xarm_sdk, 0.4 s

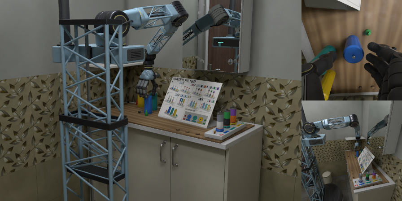R 740 244 1012, -1 0 -100, -98 21 1, 72, tips 0 -49 176, 30 46 178, 0 46 178, -30 46 178. Base. Camera -1356 -1179 1493, 81 54 -20, 56 -83 0
arm.set_servo_cartesian([739.5, 243.8, 1011.5, 179.5, 0.0, -102.0])
arm.set_gripper_position(400)
arm.move_thumb(0.0, -48.8, 176.0)
arm.move_index(30.3, 46.1, 177.9)
arm.move_middle(0.0, 46.2, 177.9)
arm.move_ring(-30.3, 46.3, 178.0)
base.move(0.0, 0.0, 0.0)

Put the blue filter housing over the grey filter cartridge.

arm.set_servo_cartesian([738.9, 243.4, 997.6, 179.7, 0.1, -102.0])
arm.move_thumb(0.0, -49.1, 176.2)
arm.move_index(30.3, 45.9, 178.0)
arm.move_middle(0.0, 46.2, 177.6)
arm.move_ring(-30.3, 46.3, 177.6)
